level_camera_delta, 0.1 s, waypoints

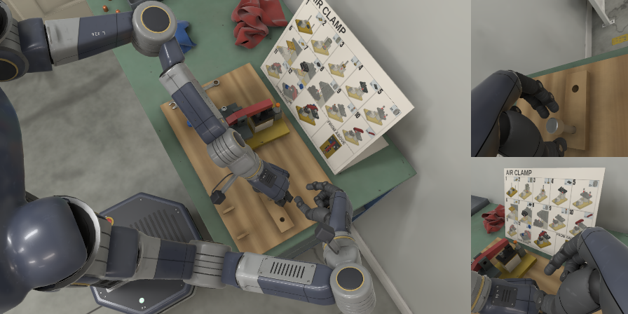R 134 791 229, -56 64 52, 68 0 73, 11, tips 16 29 124, 15 66 125, 6 44 74, -10 40 66, -21 39 60. L 73 972 281, 7 99 12, -87 1 49, 32, tips 15 -23 124, 24 -70 126, 7 -71 125, -10 -40 66, -21 -39 59. Base. Camera 1049, -2 93 37, 100 2 0

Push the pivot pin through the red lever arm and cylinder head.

R500500500500500499501t500500500i499500500m500500500r500499499l500500499 L500500500499500501489t500495500i500506500m500505500r500500500l500500500 B500500500
